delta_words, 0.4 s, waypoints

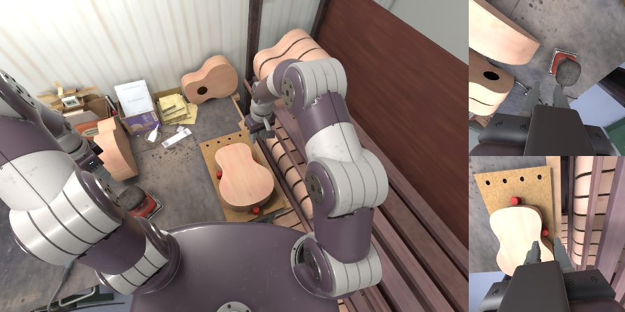R 87 670 488, 0 100 1, 90 0 44, 29. L -418 615 314, 1 100 0, 78 -1 -63, 29. Base. Camera 1657, 0 86 52, 100 0 0

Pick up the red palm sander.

R right 2 tipaway 0 L right 2 up 1 tipaway 0 B479431522
